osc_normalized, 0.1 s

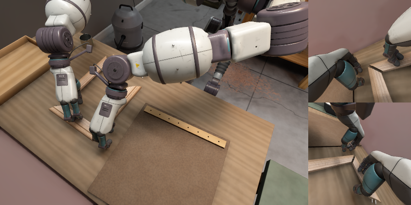R 921 -266 40, 3 2 -100, 78 63 4, 51, tips 21 22 153, 30 94 155, 5 94 154. L 943 -106 33, 3 1 -100, -97 -24 -3, 20, tips 22 -38 153, 30 -78 154, 6 -79 155. Base. Camera 1097 162 640, -49 -28 -83, -53 85 3

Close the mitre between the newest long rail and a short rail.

[0.002, 0.000, -0.022, 0.000, 0.000, 0.000, 0.12, 0.000, 0.000, 0.000, -0.003, 0.007, -0.002, 0.000, 0.000, 0.000, 0.000, 0.000, 0.000, 0.000, 0.000, 0.000, 0.66, 0.000, 0.000, 0.000, 0.000, 0.000, 0.000, 0.000, 0.000, 0.000, 0.000, 0.000, 0.000]
